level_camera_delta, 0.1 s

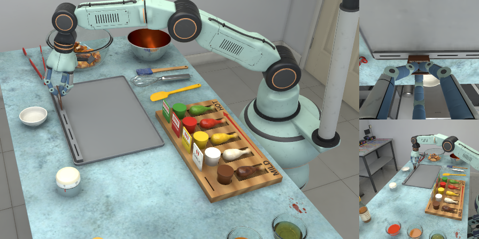R -334 796 1158, -15 99 -8, -11 -9 -99, 4, tips 0 -10 147, 7 3 147, -11 6 147. Base. Camera 871, 4 61 79, 100 -7 0

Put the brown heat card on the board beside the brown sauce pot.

R500500500500500500496t500512494i488494491m516491491 B500500500
